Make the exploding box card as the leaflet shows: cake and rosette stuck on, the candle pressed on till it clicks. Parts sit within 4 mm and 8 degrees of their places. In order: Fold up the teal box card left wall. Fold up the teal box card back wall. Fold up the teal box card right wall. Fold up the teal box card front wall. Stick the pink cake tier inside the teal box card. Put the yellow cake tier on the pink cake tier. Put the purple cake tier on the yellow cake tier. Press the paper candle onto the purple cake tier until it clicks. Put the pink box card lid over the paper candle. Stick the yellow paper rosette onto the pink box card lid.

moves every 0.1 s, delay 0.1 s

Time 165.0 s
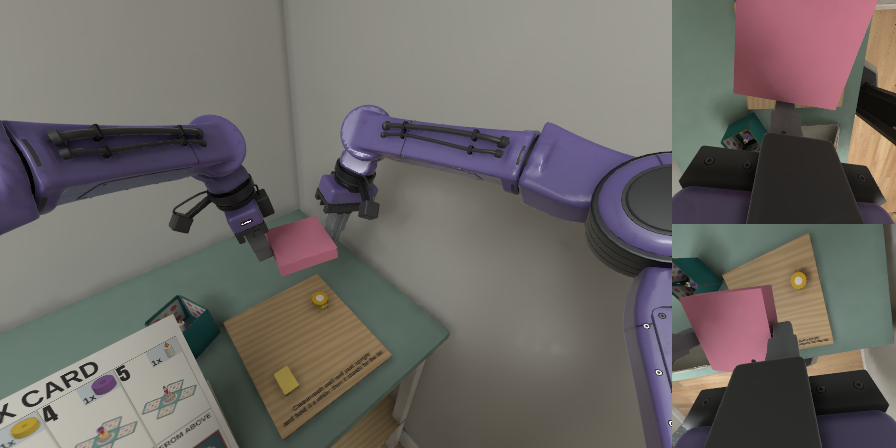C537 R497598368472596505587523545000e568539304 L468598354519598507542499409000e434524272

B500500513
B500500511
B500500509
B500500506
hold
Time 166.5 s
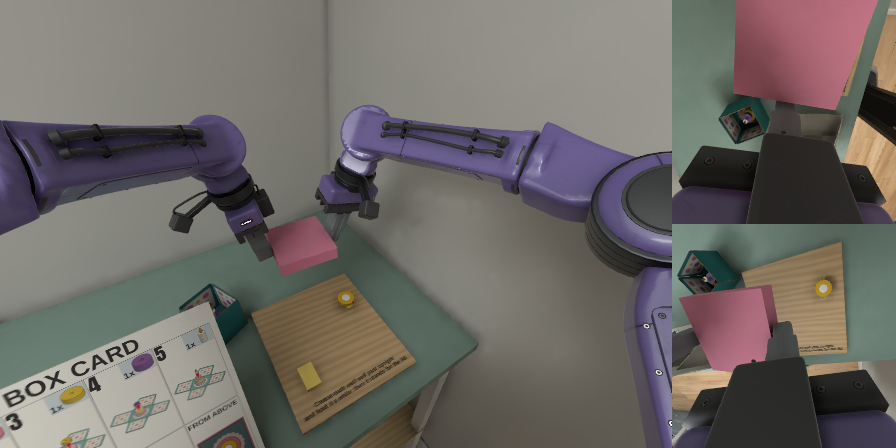C537 R497598368472596505587523545000e569539303 L468598354519598507542499409000e434524272

B500500517
B500500517
B500500516
B500500515
B500500513
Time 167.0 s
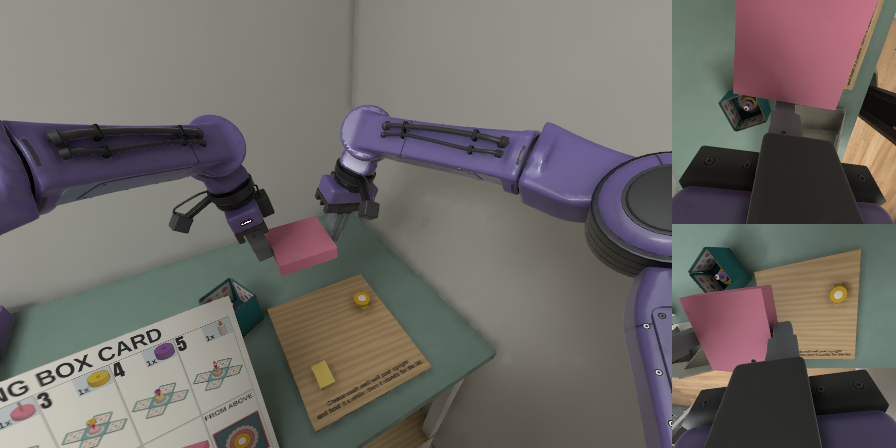C537 R497598368472596505587523545000e569539303 L468598354519598507542499409000e434524272

B500500511
B500500509
B500500507
B500500505
hold
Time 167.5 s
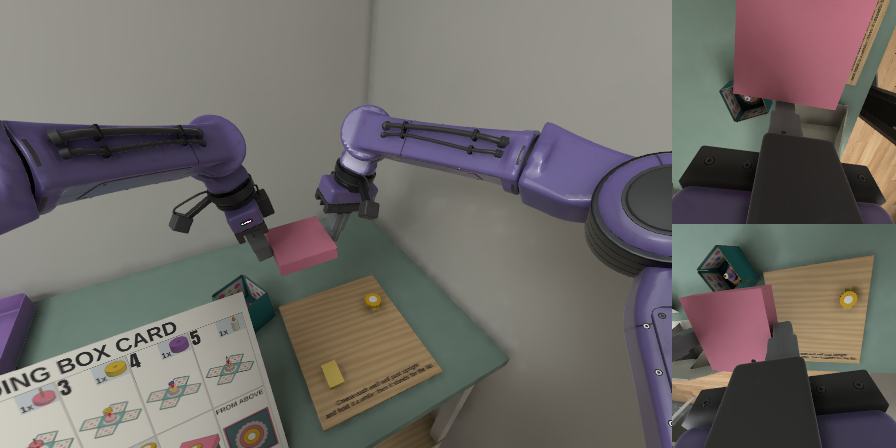C537 R497598368472596505587523545000e569539303 L468598354519598507542499409000e434524272

B500500502
B500500503
B500500506
B500500509
B500500511
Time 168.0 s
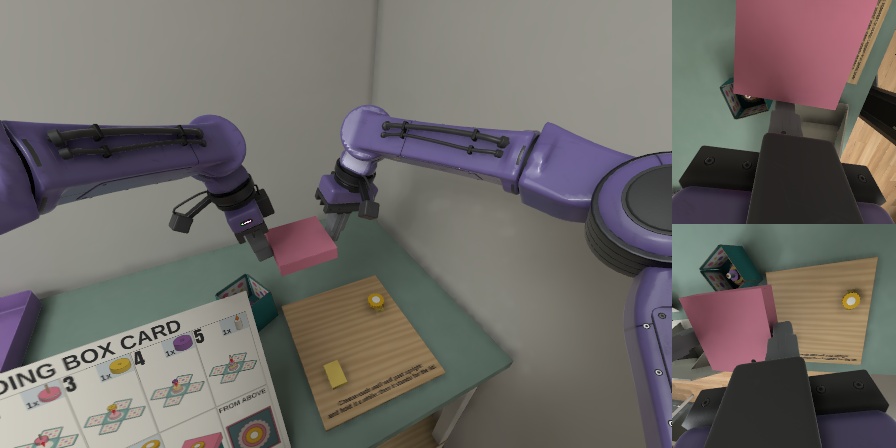C537 R497598368472596505587523545000e568539303 L468598354519598507542499409000e434524272

B500500513
B500500515
B500500516
B500500516
B500500517
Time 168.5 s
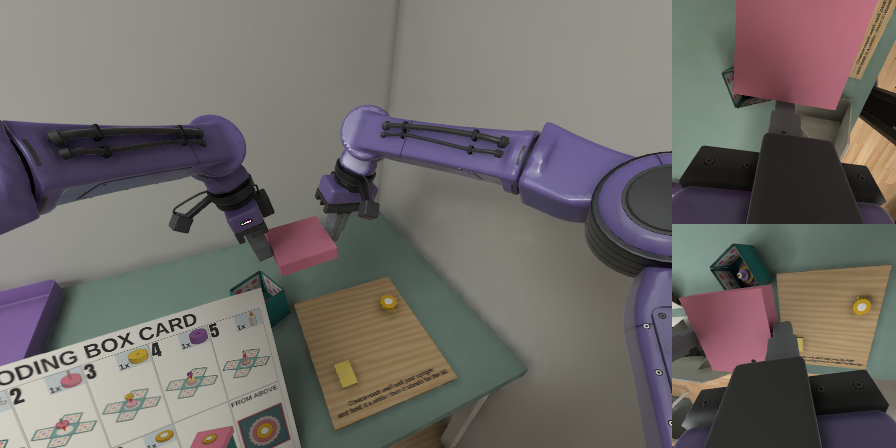C537 R497598368472596505587523545000e569539303 L468598354519598507542499409000e434524272

B500500517
B500500516
B500500515
B500500513
B500500512
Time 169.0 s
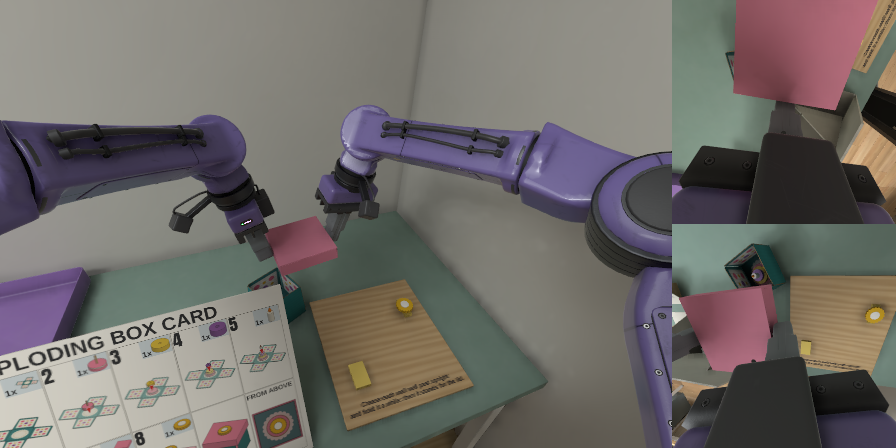C537 R497598368472596505587523545000e569539303 L468598354519598507542499409000e434524272

B500500510
B500500507
B500500504
hold
B500500503
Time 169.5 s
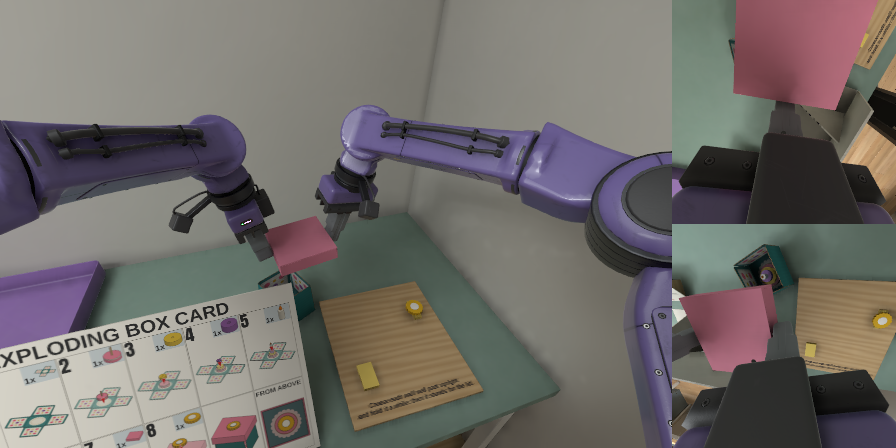C537 R497598368472596505587523545000e569539303 L468598354519598507542499409000e434524272

B500500506
B500500511
B500500513
B500500514
B500500513
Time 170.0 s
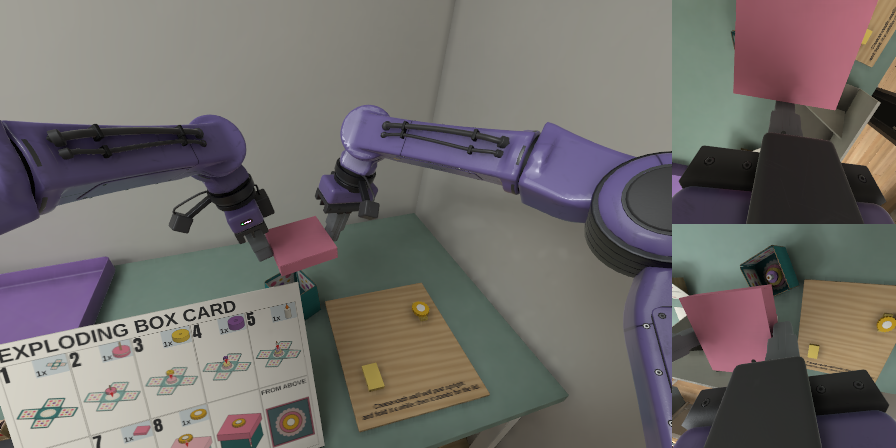C537 R497598368472596505587523545000e569539303 L468598354519598507542499409000e434524272

B500500511
B500500506
hold
hold
R494510506499496501500 L501510504500497499500
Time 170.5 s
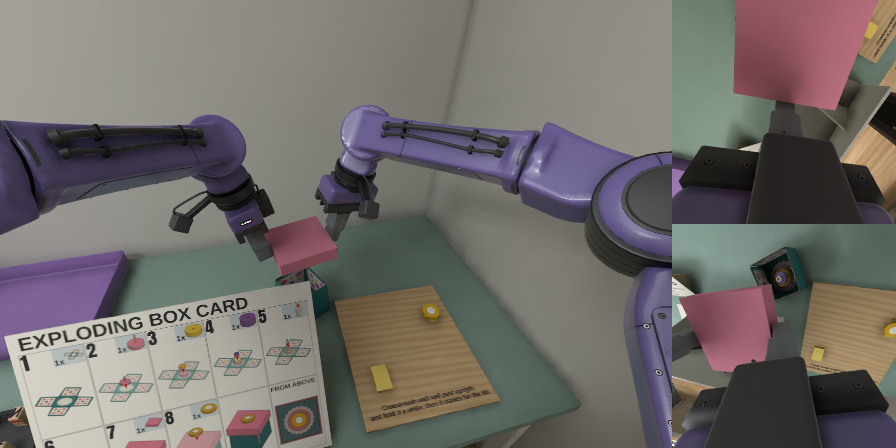C537 R497598368472596505587523545000e569539303 L468598354519598507542499409000e434524272

R490522514499493501500 L500521509500493499500
R486535524499489501500 L499533516500489499500
R485541530500487501500 L499540520501487499500
R486544529500486501500 L500543519501487499500
R487543524500487501500 L501543516501488499500
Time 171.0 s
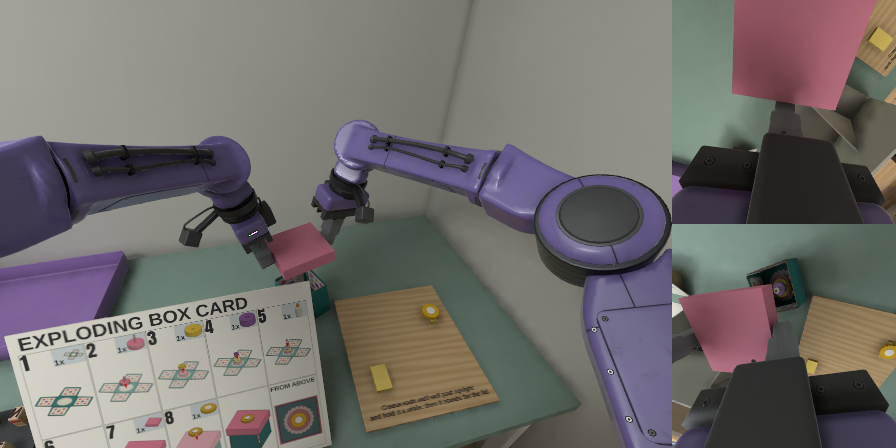C537 R494608376472596501581523554000e561549309 L467608359519598509552498415000e436528277

R490540514 L501540511501492499500
R492537507 L501537507
R495533501 L502531504
R496528499 L502525502
R496517498500499501500 L502516501
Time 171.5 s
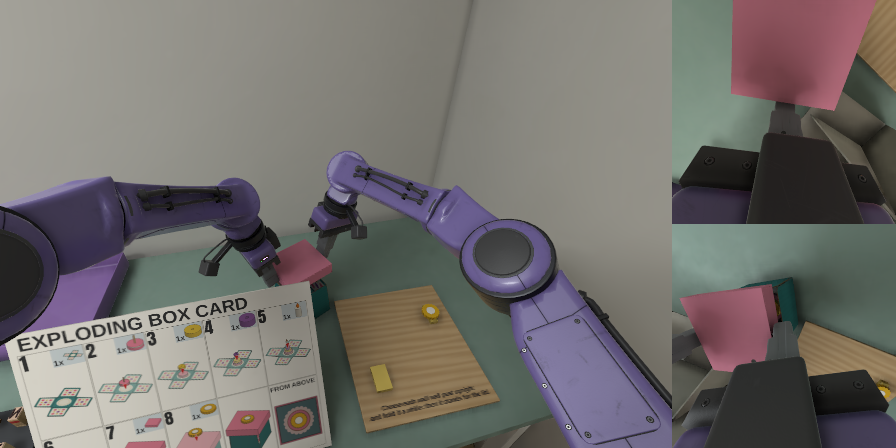C537 R491626383472596498574523563000e550564313 L466627363518598511562498421000e438537283

hold
hold
hold
R497500497
hold
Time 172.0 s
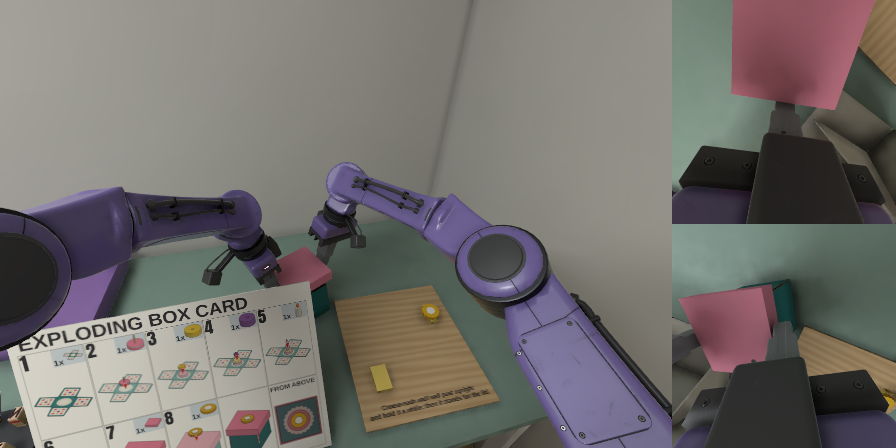C537 R491630384472596498574523563000e550566314 L466631363518598511562498421000e438538285

hold
R497507498499498502500 L503504501500498501500
R496514498498498503500 L504510501500498502500
R496516498498498503500 L504513501500498502500
R497514498 L504512502
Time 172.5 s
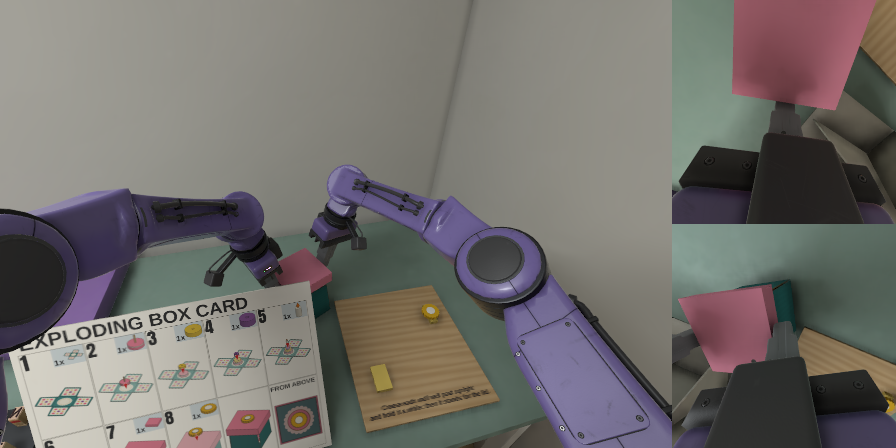C537 R491633384471596497573524564000e549569314 L466633363515598511563499422000e440540286

R496512498 L503510502
R496511497 L502509501
R496507497 L502506501
hold
hold
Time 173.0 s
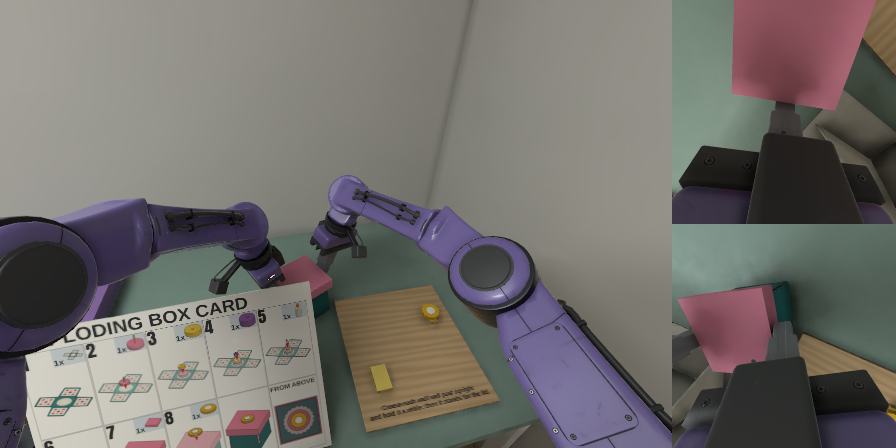C537 R491638384470595496572525564000e549571314 L466638363514598511564499423000e441541287

hold
R497504497 L503503501
R496508497 L503506502
R497510497 L503509502
R496510498 L503509502
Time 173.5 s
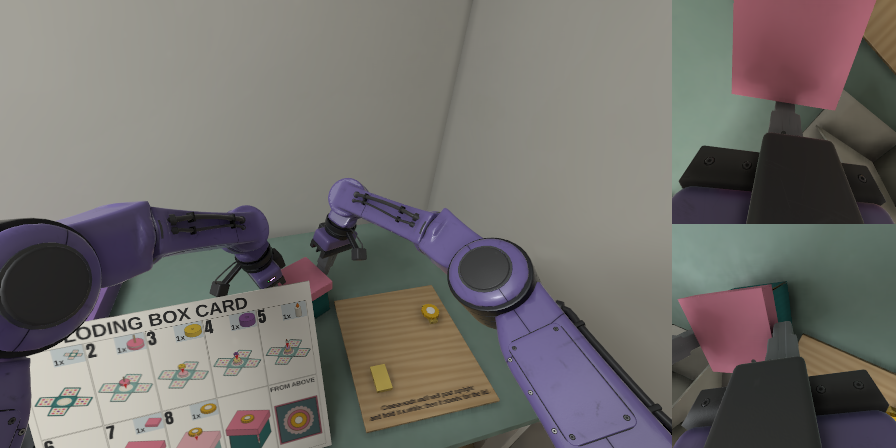C537 R491640384470595497572525564000e549572314 L466640363514598511564499423000e441543287

R496507497
R496503497 L502502501
R497500498 L501500501
R499500499 L500499500
R501500501 L498499498
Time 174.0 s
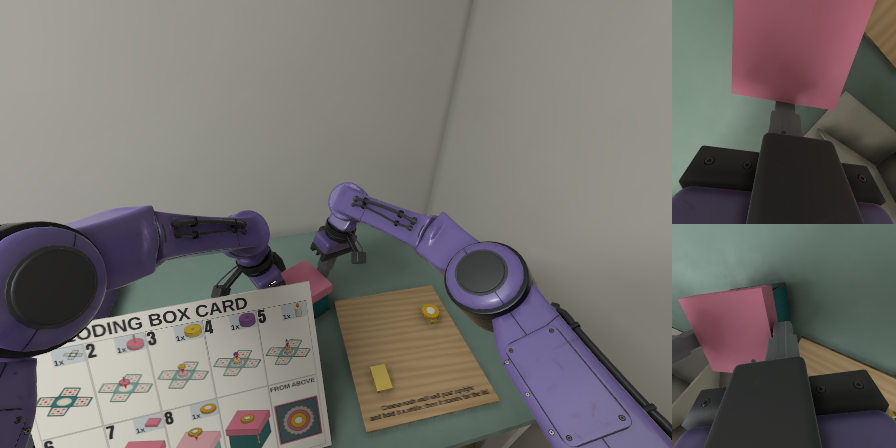C537 R491642384470595496572525564000e548573314 L466642363514598511564499423000e441543288

R503500502 L497499497
R503500502 L496500497
R502500501 L498500498
hold
hold
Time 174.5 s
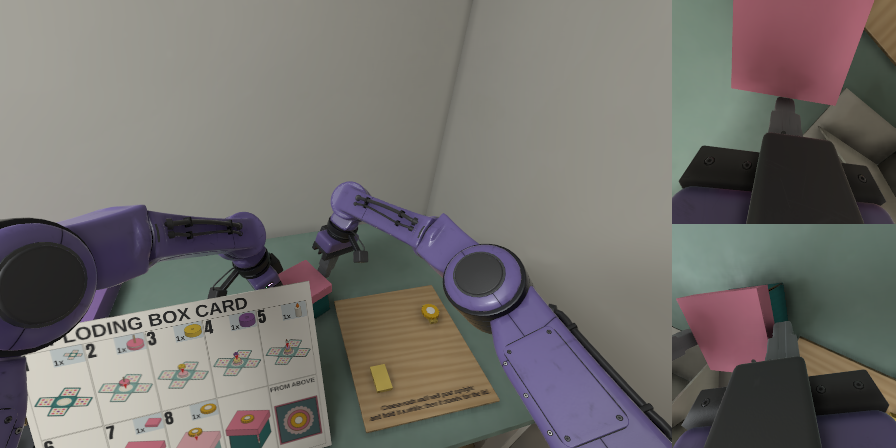C537 R492642385469595496572526564000e548574314 L465641362515598512563500423000e440542287

R503486502 L497486497
R506473505 L493473495
R508465506 L492465493
R507468505 L493469493
R505480503 L496480496
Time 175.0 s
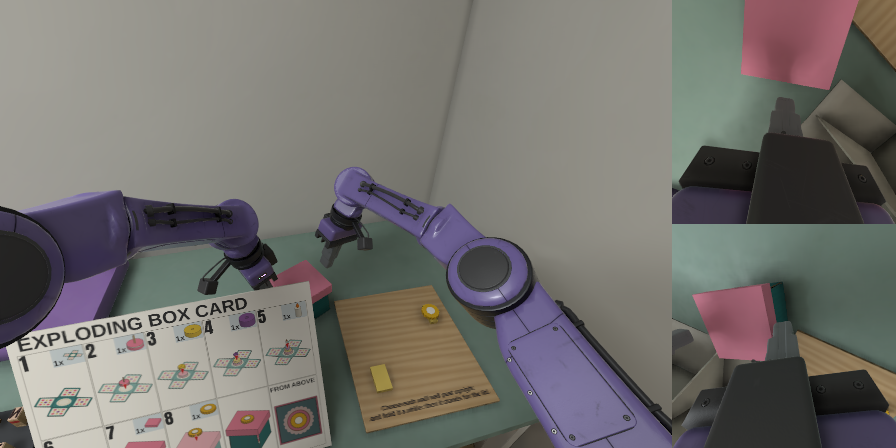C537 R494632387469595496572526564000e548571314 L463631360515598512564500423000e438535283

R502491502 L498491499
hold
hold
hold
R511501496500501499540e520493501
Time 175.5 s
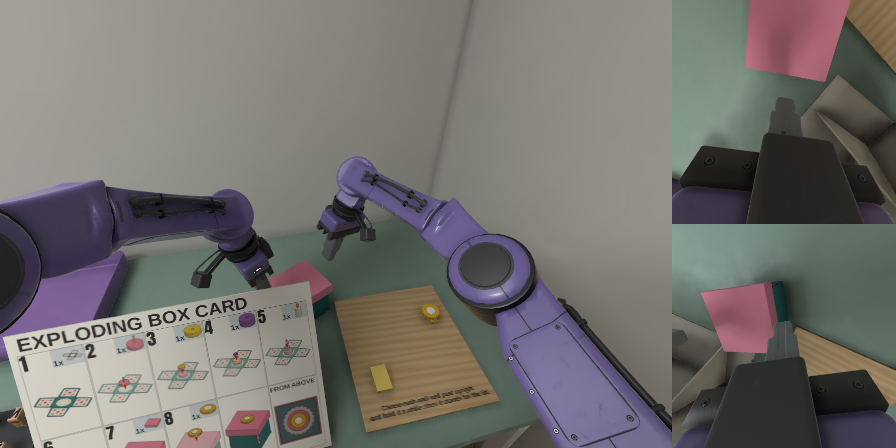C537 R495629387469595496572526564000e548570314 L462629360515598512564499423000e437534281

R524502492501503497540
R542503487501505495540
R553504481501506494518
R560505478501507493500
R561505477501507493500
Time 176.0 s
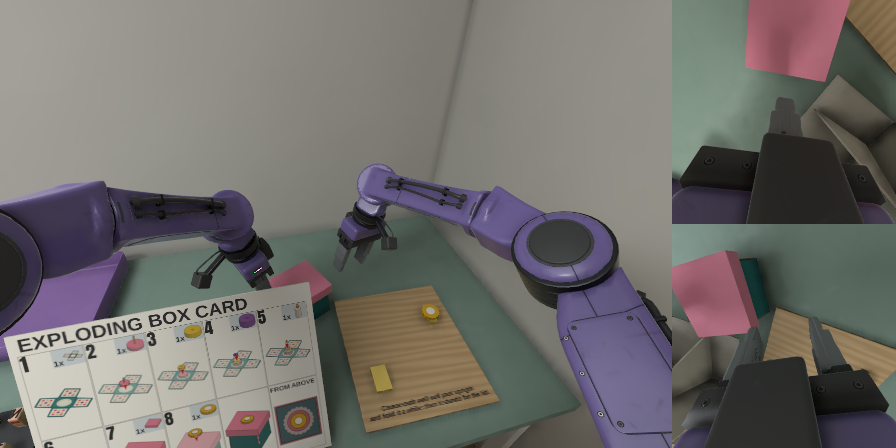C537 R510631382475597499577520560058e565561313 L462629360515598511563499423000e437534282

R561506477500507493500e547480482
R561506477500507493500e544484480
R562506478500508492500e540487479
R562507478500508492500e536488478
R558513479499508491500e530492481
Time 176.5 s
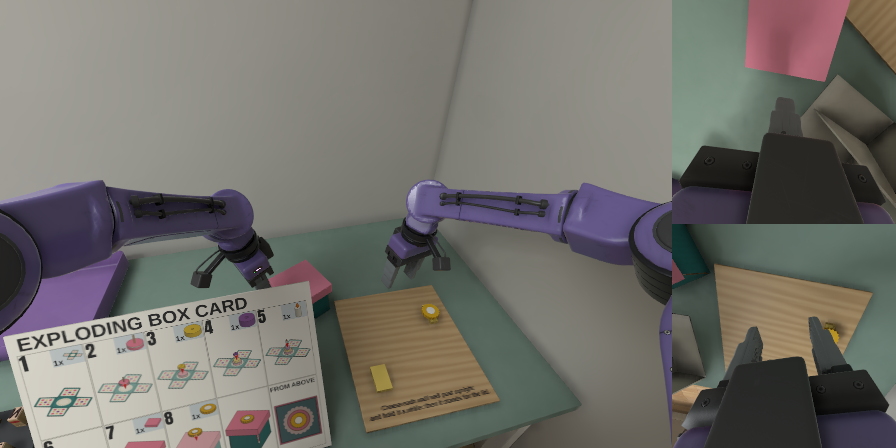C537 R541634371487599504587509549058e591550302 L462629360515598511563499423000e437534282

R551520481499508491500e522497486
R535524488499507492500
R519524494499505494500
R507516498
hold
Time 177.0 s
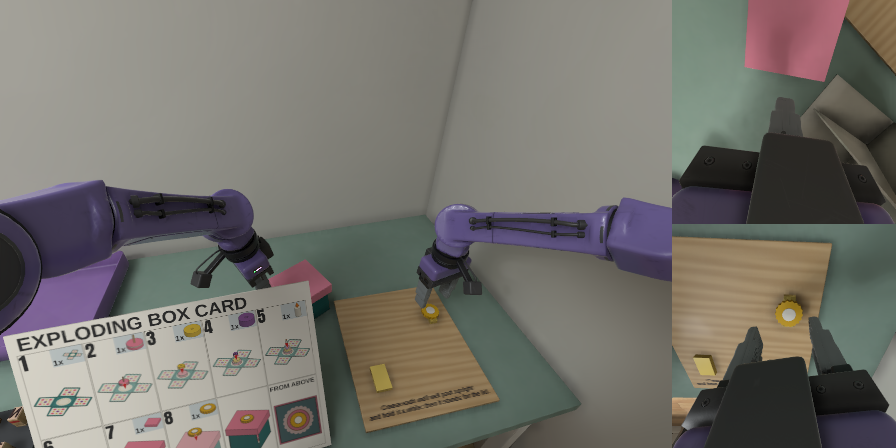C537 R556643365497600504591501541058e596549299 L462629360515598512563499423000e437534282

hold
hold
R502508501
R503517503
R503522503
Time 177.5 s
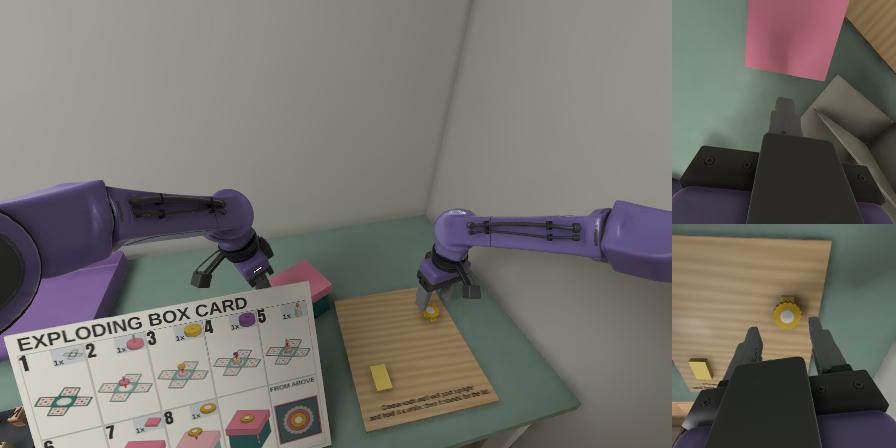C537 R557646366498600503591500541058e595551301 L462628360515598512563499423000e437534282

R502521502
R501518501
R501516499
R500510500
hold
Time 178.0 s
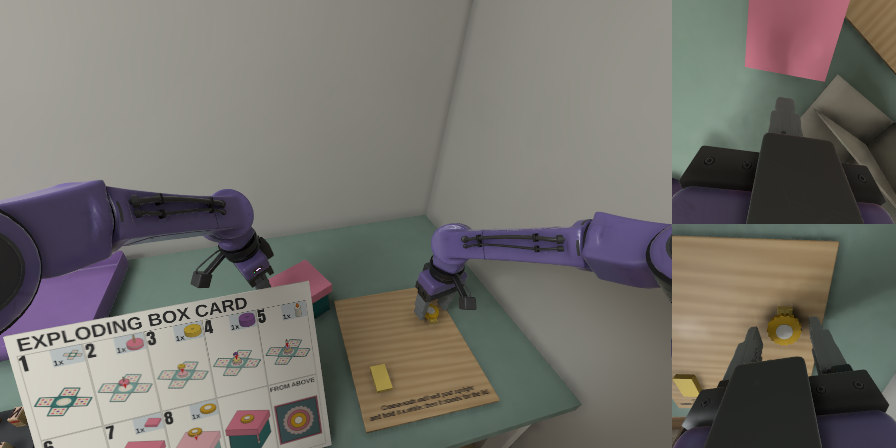C537 R557655366498600503591500541058e594555303 L462629360515598512563499423000e437534282

hold
hold
R500499500500500500472
hold
hold
hold
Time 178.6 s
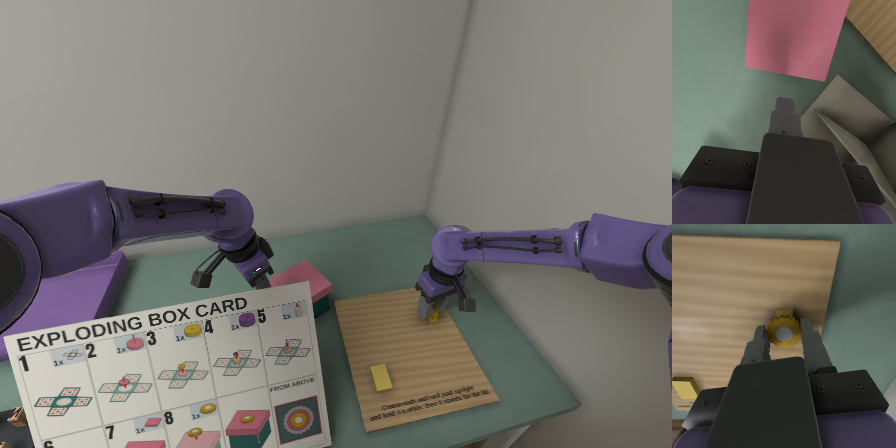C537 R557655366498600503591500541039e594555303 L462629360515598512563499423000e437534282

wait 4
R500498500
R500487500e505495495
R500473500500499500500e508490491
R500456500500493500500e510485487
R496446500500486500500e508483487
R480449501500479500500
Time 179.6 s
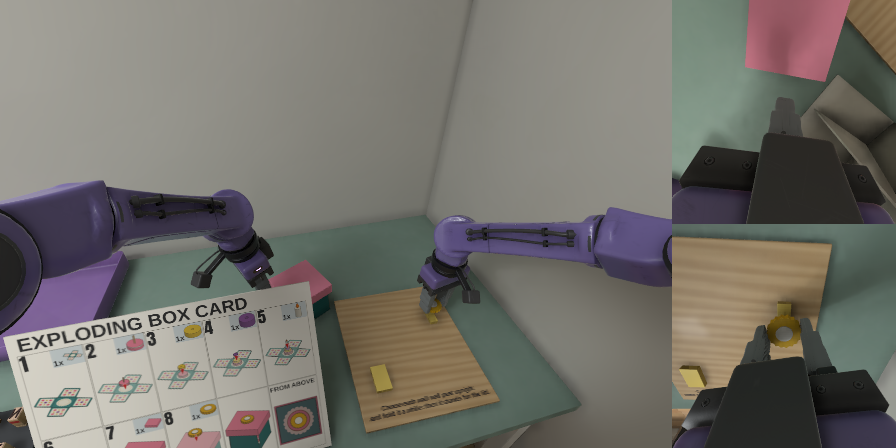C537 R557646366498600504590500543039e596552300 L462629360515598511563499423000e437534282

R462459503500475500500
R445475506500474500500
R436488507500475500500
R432496507500476500500e457507522
R431499506500477500500e455511521
